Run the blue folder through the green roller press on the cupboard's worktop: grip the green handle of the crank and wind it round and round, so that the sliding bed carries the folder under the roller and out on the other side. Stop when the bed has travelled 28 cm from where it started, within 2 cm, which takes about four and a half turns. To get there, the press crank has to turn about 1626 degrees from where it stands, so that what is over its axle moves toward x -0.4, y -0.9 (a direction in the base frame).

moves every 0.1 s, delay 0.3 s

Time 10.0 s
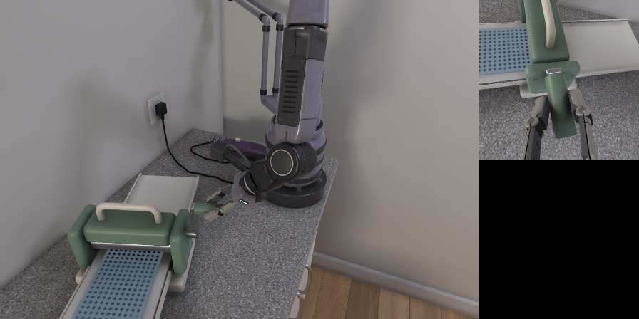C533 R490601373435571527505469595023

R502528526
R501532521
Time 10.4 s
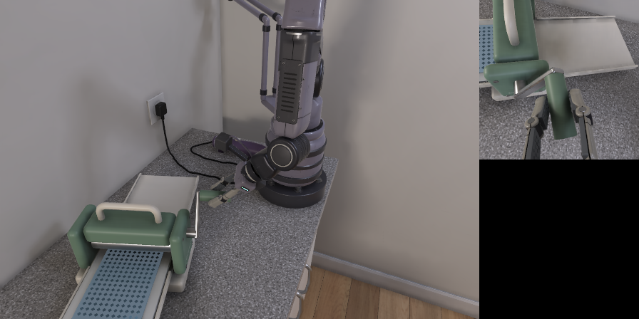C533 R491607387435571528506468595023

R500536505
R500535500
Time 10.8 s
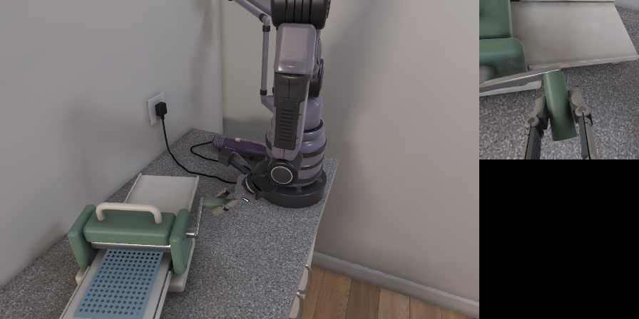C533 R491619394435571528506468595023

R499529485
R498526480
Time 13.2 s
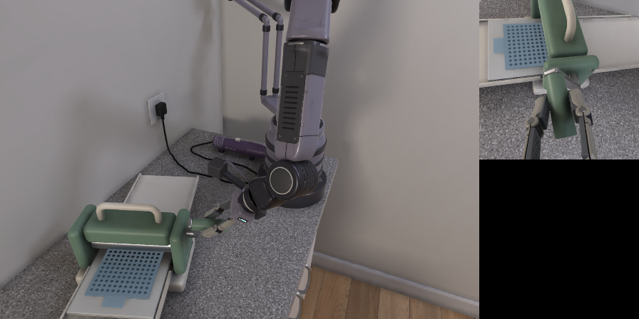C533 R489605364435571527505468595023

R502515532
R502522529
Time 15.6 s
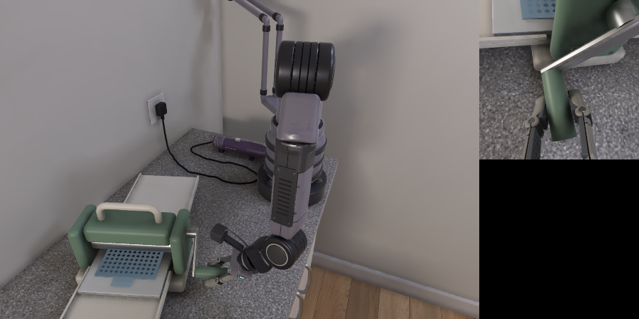C533 R489637360435571528506468595023

R500465501
R500466506
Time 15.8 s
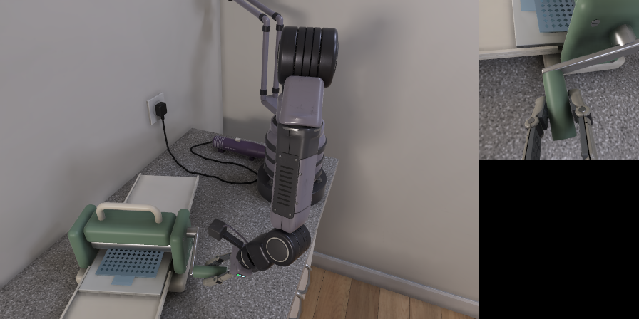C533 R489632357435571528505468595023

R501468511
R501471514
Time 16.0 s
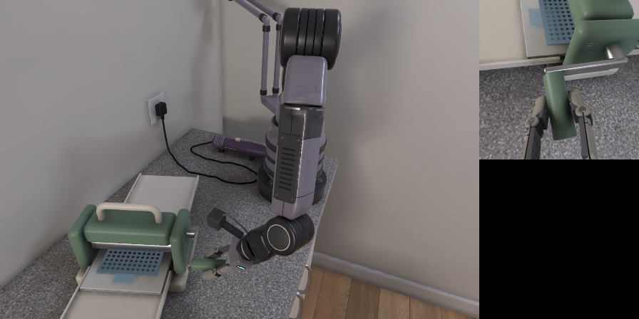C533 R489624355435571527505468595023

R501478514
R501486512
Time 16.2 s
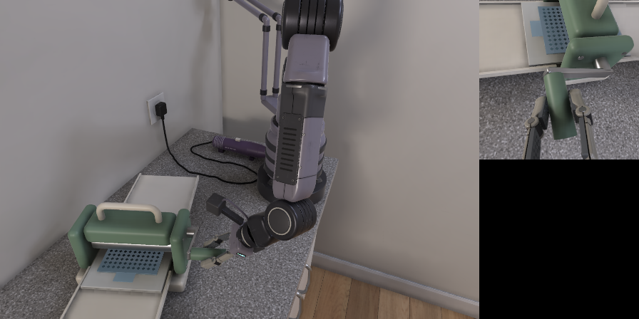C533 R489615356435571528506468595023

R501493507
hold
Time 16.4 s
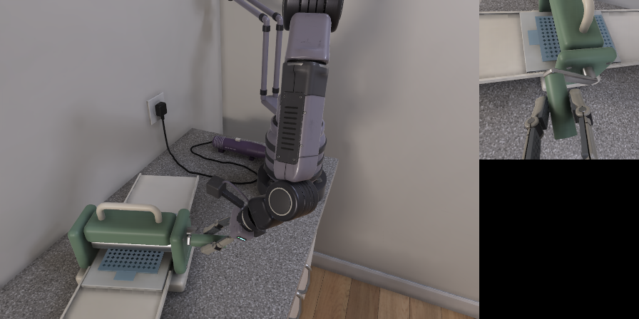C533 R489610358435571528505468595023

hold
hold
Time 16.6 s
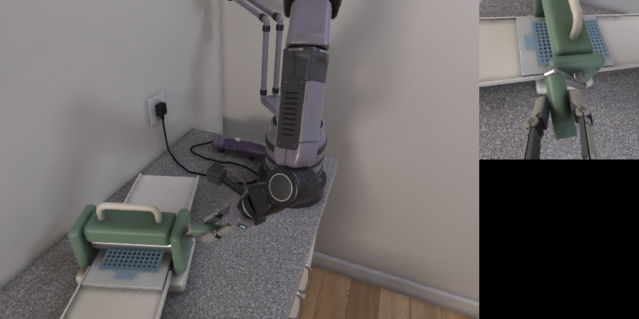C533 R489606362435571528505468595023

R501495510
R502491520
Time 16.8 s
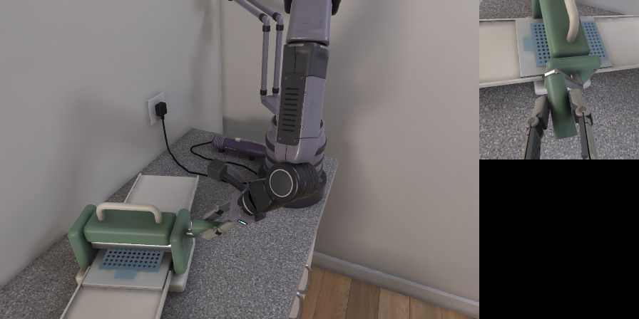C533 R489605363435571528506468595023

R503491530
R503494537
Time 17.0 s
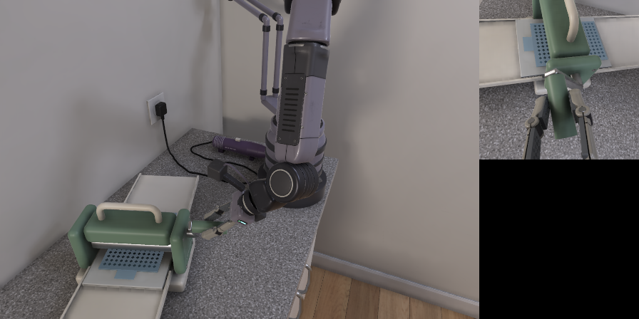C533 R489605363435571528506468595023

R502501538
R502508535
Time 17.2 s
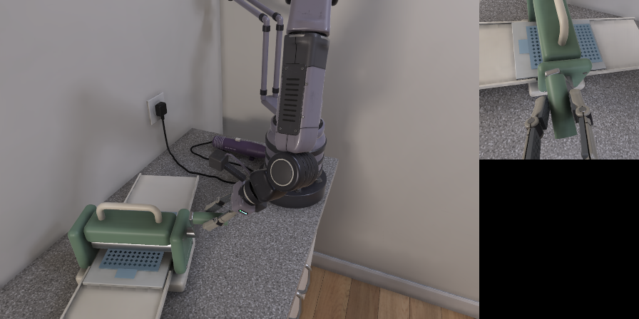C533 R490602368435571527505469595023

R502516531
R502523529
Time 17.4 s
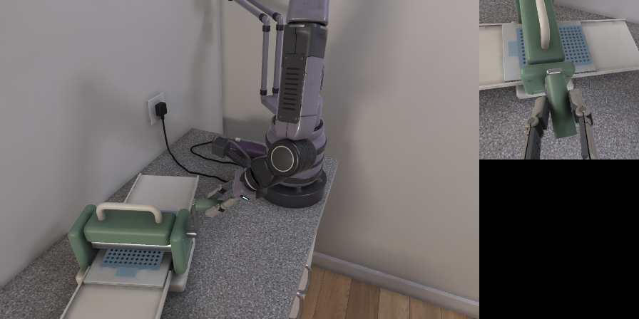C533 R490601376435571527505469595023

R501528525
R501532521
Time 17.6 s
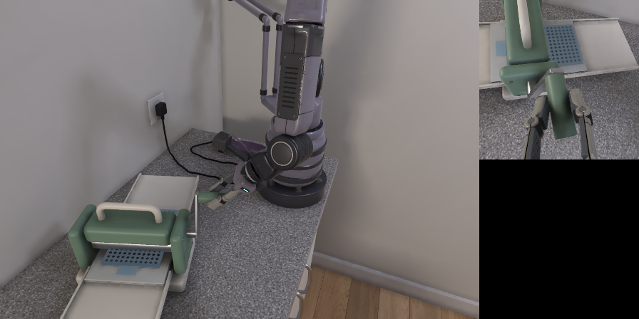C533 R491604382435571527505468595023

R501535515
R500537510
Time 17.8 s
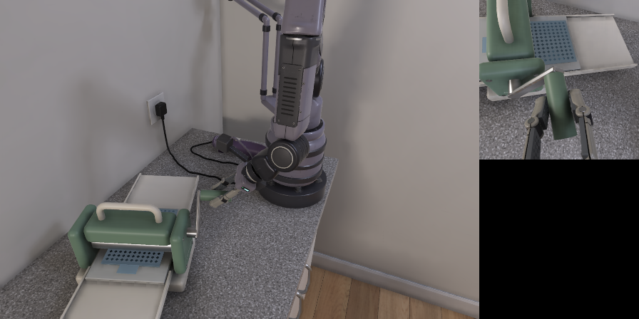C533 R491607387435571528506468595023

R500536503
R500535498
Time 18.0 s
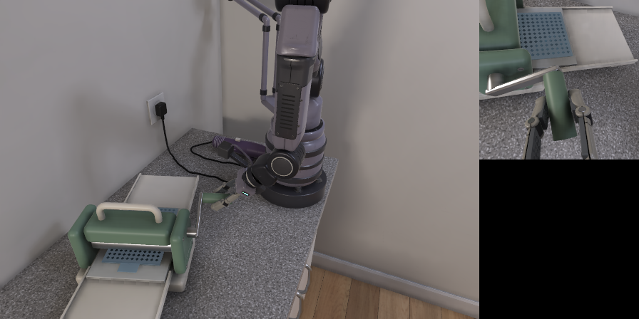C533 R491616393435571528506468595023

R499533493
R499531490
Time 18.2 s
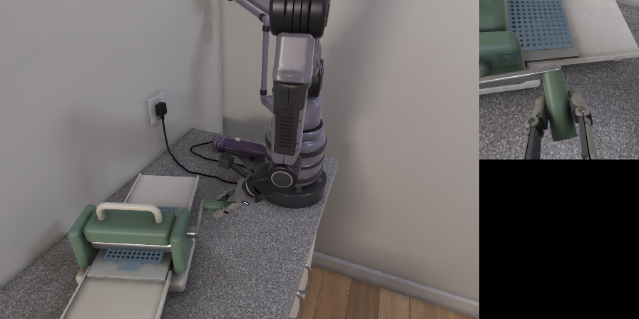C533 R491624394435571528506468595022

R499529484
R498526478
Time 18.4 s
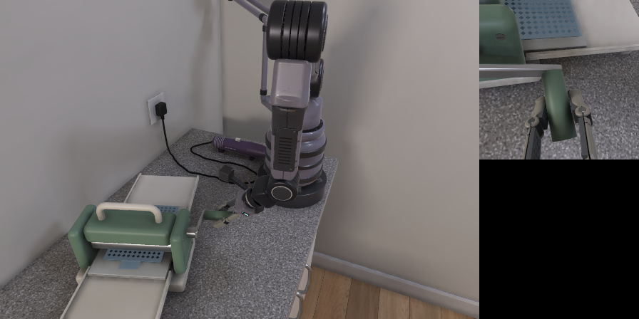C533 R491631393435571528506468595022

R498519470
R497512463
